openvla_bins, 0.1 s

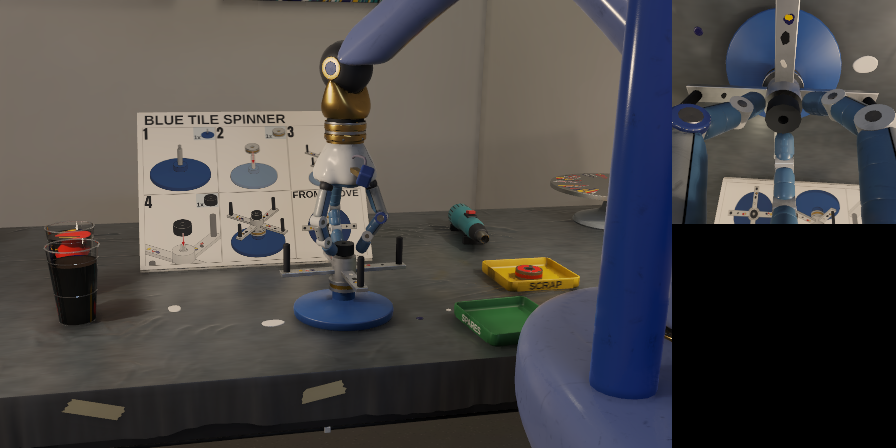R 11 27 1063, -1 97 25, -97 -7 21, 36, tips 0 -26 147, 22 13 146, -23 13 147. Base. Camera 395, 1 -97 -24

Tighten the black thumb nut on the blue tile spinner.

128 128 128 129 87 117 64 128 128 128 128 128 128 128 128 128 128 128 128
